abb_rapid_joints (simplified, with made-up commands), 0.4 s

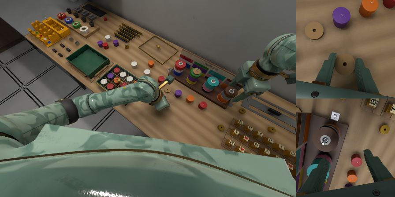R joints 68 66 -72 117 111 -107 -7, 405 -312 143, -1 1 -100, -100 -1 1, 65. L joints 36 18 -67 112 55 -91 -139, 368 -43 44, 25 -43 -87, -86 -51 1, 35. Torso joints 354. Base. Camera 121 9 568, 43 6 -90, 14 -99 0
T_ROB_R: MoveAbsJ [67.8,65.5,-71.9,116.8,111.0,-106.9,-6.9], v10, fine, tool0;
T_ROB_R: g_MoveTo 65.3;
T_ROB_L: MoveAbsJ [35.6,18.3,-66.6,112.0,55.4,-90.5,-139.3], v10, fine, tool0;
T_ROB_L: g_MoveTo 34.9;
Set_torso [353.7];
Set_base [0.0,0.0,0.0];

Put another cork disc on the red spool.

T_ROB_L: MoveAbsJ [43.7,10.7,-61.9,104.2,59.8,-98.9,-128.4], v300, fine, tool0;
T_ROB_L: g_MoveTo 33.2;
Set_base [0.1,0.0,0.0];
